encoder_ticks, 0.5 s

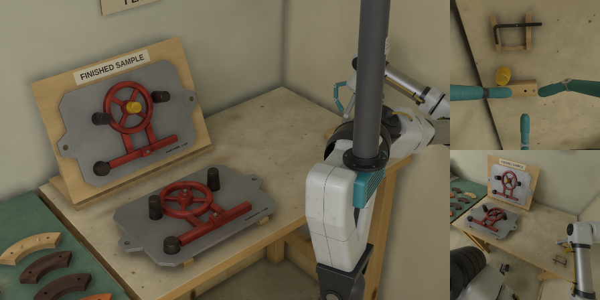R joints 125 128 -104 125 76 -95 -40, 260 -665 82, 25 -9 -96, 78 60 15, 46, tips 0 -29 167, 26 15 168, -25 15 167. Torso joints 334. Base. Camera -320 1039 1141, 44 -71 -55, -86 -51 -2
3467,3508,863,3475,2909,964,1593,46,0,-29,167,26,15,168,-25,15,167,334,0,0,2048

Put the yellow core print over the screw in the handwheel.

3462,3526,814,3385,2866,1053,1474,46,0,-30,167,26,15,167,-25,15,167,334,0,0,2048
